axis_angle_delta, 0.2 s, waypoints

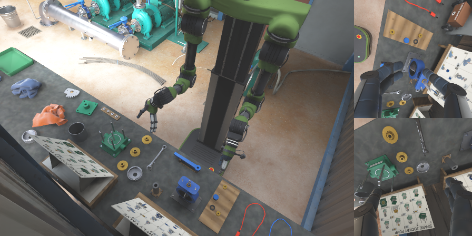R 518 -266 1103, 49 -7 -87, 30 95 9, 126, tips 0 -75 145, 12 74 146, -12 74 147. L 540 240 1104, 34 0 -94, 92 20 33, 39, tips 0 29 145, 12 -28 146, -12 -28 147. Base. Camera 1142 287 2207, -54 -30 -79, -52 85 3

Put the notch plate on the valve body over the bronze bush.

right position: -0.1 -0.1 0.0; rotation: 1.00 -0.06 0.07 0.1; thumb: 0.0 0.0 0.0; index: 0.0 0.0 0.0; middle: 0.0 0.0 0.0
left position: -0.1 -0.1 0.0; rotation: 0.96 -0.27 0.05 0.1; gripper: 3.9; thumb: 0.0 0.0 0.0; index: 0.0 0.0 0.0; middle: 0.0 -0.1 0.0
base: -1.8 -4.5 1.7
